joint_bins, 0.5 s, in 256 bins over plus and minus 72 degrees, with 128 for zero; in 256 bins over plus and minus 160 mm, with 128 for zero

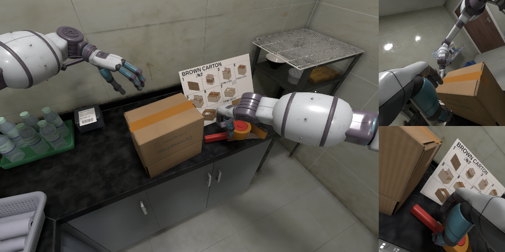R joints 90 41 -96 99 41 -50 48, 759 -99 86, 7 -10 -99, 90 44 2, 64, tips 22 16 153, 30 100 155, 6 100 154. L joints 95 53 -83 67 148 -81 -96, 746 301 289, 0 -44 -90, 17 88 -44, 76, tips 21 -11 153, 30 -106 155, 6 -107 154. Torso joints 526. Base. Head 6 46. Camera 162 8 702, 69 7 -72, 10 -100 0

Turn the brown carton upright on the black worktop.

118 137 136 157 88 107 167 150 128 128 128 128 128 128 128 128 128 110 123 147 122 131 135 152 150 128 128 128 127 129 128 128 129 128 128 128 128 128 128 128
